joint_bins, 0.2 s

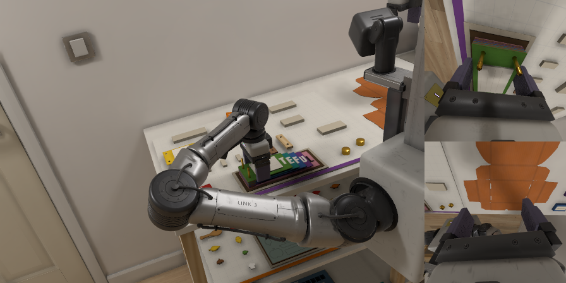R joints 164 49 -133 89 -48 110 -150, 402 -372 273, 0 0 -100, 0 -100 0, 94. L joints 129 61 -105 132 117 -92 -33, 349 254 45, 0 0 -100, 98 -20 0, 79. Torso joints 88. Base. Camera -381 684 684, 78 -33 -53, -48 -86 -16

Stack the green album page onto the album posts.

128 128 128 128 128 128 128 255 128 128 128 128 128 128 128 255 128 128 128 128
